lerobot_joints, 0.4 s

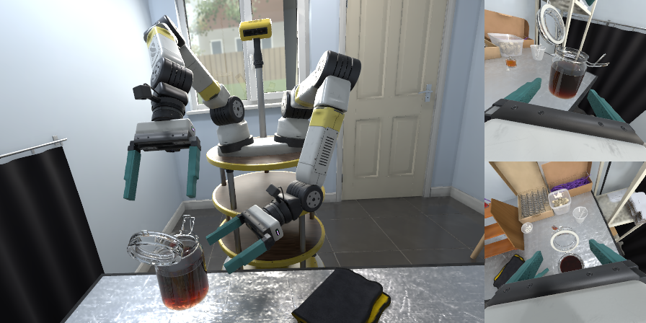R joints 28 37 36 95 113 -29 47, 785 -206 261, 60 -2 -80, -2 -100 0, 110. L joints 7 68 13 98 114 49 4, 716 -122 75, 49 -83 -28, -86 -50 0, 110. Camera 1202 -7 432, -96 -9 -28, -6 99 -9
{"right_j1.pos": 27.8, "right_j2.pos": 37.1, "right_j3.pos": 36.4, "right_j4.pos": 94.5, "right_j5.pos": 113.5, "right_j6.pos": -28.8, "right_j7.pos": 47.2, "right_grip.pos": 100, "left_j1.pos": 6.9, "left_j2.pos": 67.6, "left_j3.pos": 13.2, "left_j4.pos": 97.7, "left_j5.pos": 113.5, "left_j6.pos": 48.6, "left_j7.pos": 4.2, "left_grip.pos": 100}

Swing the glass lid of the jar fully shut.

{"right_j1.pos": 25.3, "right_j2.pos": 41.7, "right_j3.pos": 33.9, "right_j4.pos": 91.0, "right_j5.pos": 110.7, "right_j6.pos": -28.0, "right_j7.pos": 48.9, "right_grip.pos": 100, "left_j1.pos": 3.3, "left_j2.pos": 71.2, "left_j3.pos": 14.5, "left_j4.pos": 90.8, "left_j5.pos": 114.8, "left_j6.pos": 45.4, "left_j7.pos": 6.1, "left_grip.pos": 100}
